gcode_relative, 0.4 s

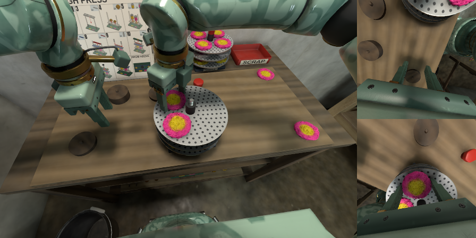R 477 -26 131, 0 0 -100, 71 -70 0, 73. L 433 149 145, 0 0 -100, -100 -1 0, 44. Base. Head -7 56. Camera 205 -8 430, 55 -7 -83, -12 -99 0

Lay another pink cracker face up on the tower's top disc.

T1 G91 G1 X0.3 Y0.3 Z0.3 A0.0 B0.0 C0.0 S84.6
